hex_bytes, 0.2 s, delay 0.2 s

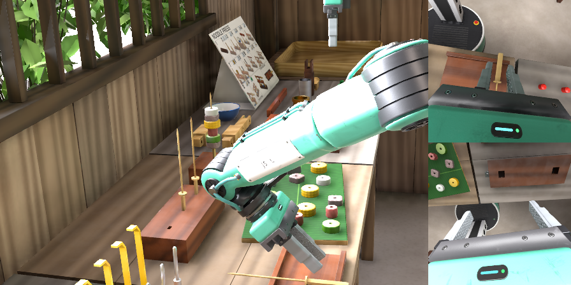R 298 299 1685, 0 100 0, 17 0 99, 110. L 141 546 958, 68 71 -21, -29 0 -96, 28. Camera 608, -2 32 95, 100 6 0

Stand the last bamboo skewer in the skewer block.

7FF80480180080080000079E80F8838148037ECBF6
